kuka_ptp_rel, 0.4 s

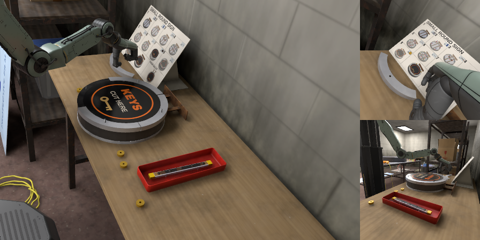R joints -26 24 78 -7 -58 7, 708 293 86, 13 0 -99, 94 33 12, 27, tips 22 24 129, 22 88 130, 8 52 89, -13 48 80. Torso joints 708. Base. Camera 76 -1087 908, 48 65 -59, 86 -49 16

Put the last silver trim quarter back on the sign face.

PTP_REL {A1 -10.42, A2 3.76, A3 -13.06, A4 -24.14, A5 6.98, A6 32.99}
GRIP(26.4)
